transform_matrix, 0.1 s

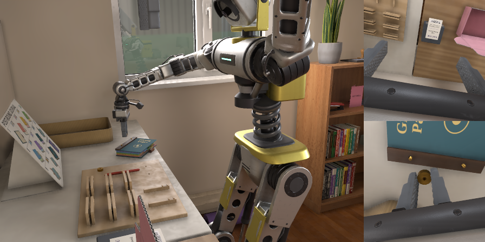R 418 -476 71, 0 0 -100, 22 98 0, 21. L 391 265 527, 0 0 -100, 0 100 0, 110. Base. Camera 494 909 504, -24 -93 -27, -97 26 -4
right matrix: -0.976 0.216 0.002 0.418 0.216 0.976 0.003 -0.476 -0.001 0.003 -1.000 0.071; gripper: 0.021
left matrix: -1.000 0.000 0.000 0.391 0.000 1.000 0.000 0.265 0.000 0.000 -1.000 0.527; gripper: 0.110
base: 0.000 0.000 0.000

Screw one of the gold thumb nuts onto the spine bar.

right matrix: -0.972 0.233 0.004 0.413 0.233 0.972 0.000 -0.490 -0.004 0.001 -1.000 0.071; gripper: 0.000
left matrix: -1.000 0.000 0.000 0.391 0.000 1.000 0.000 0.266 0.000 0.000 -1.000 0.527
